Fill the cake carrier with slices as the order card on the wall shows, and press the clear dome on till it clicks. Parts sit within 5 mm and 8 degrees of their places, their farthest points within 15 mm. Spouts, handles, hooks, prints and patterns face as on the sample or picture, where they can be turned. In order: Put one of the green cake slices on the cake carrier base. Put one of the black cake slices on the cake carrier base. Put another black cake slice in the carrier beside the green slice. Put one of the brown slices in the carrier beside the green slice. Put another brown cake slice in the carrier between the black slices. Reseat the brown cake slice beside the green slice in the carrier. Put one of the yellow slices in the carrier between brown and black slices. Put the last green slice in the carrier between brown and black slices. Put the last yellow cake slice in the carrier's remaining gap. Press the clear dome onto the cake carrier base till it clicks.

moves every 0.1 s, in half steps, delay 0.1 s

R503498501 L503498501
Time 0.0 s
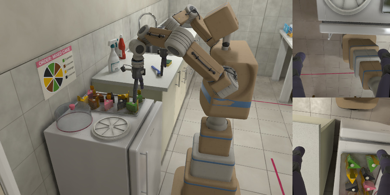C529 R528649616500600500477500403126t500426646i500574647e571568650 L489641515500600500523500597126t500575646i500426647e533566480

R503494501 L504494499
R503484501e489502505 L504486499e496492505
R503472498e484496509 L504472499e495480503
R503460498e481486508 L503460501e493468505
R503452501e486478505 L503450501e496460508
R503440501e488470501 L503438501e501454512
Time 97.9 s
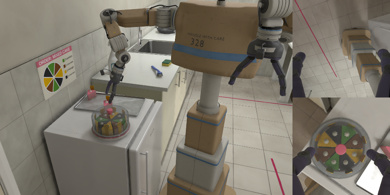C529 R448654533463592491471498596092t500445646i500554647e452562581 L584583415500600500415500553126t500575646i500426647e631512443

hold
hold
hold
hold
hold
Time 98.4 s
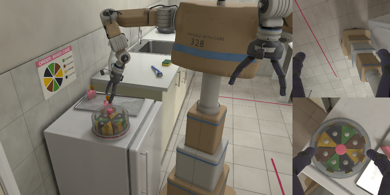C529 R448654533463592491471498596092t500445646i500554647e452562581 L584583415500600500415500553126t500575646i500426647e631512443

done
